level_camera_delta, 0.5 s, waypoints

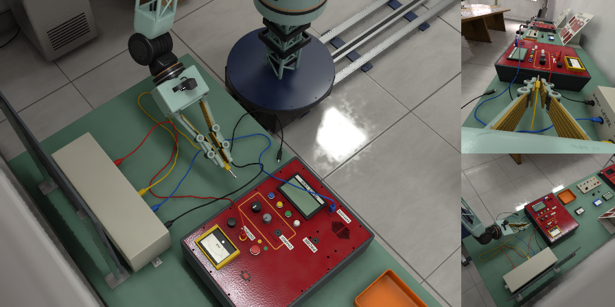R -16 1220 695, 53 52 -67, -78 0 -62, 12. Base. Camera 1356, 1 87 50, 100 -1 0

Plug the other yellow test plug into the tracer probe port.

R565425431534462538488 B500500500
